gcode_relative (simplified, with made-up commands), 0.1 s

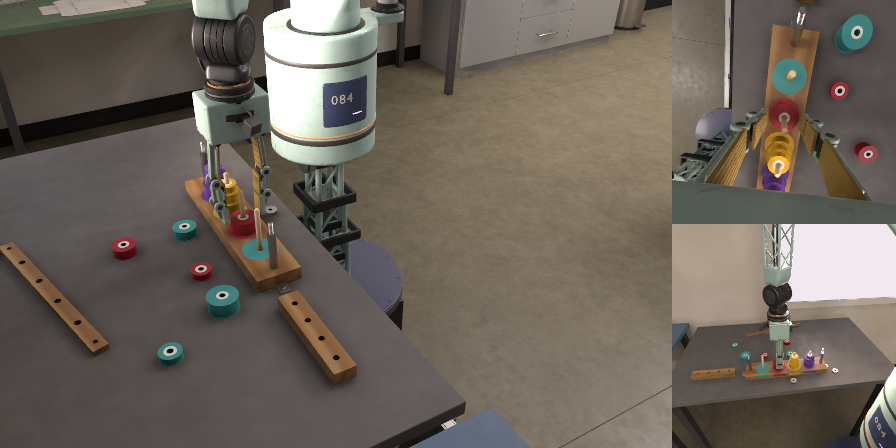R 426 -392 883, 0 0 -100, 2 -100 0, 63. Base. Camera 1492 -731 1574, -74 38 -56, 46 89 -1

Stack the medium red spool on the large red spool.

G91 G1 X-0.9 Y-3.9 Z19.2 A0.0 B0.0 C0.0 S63.0
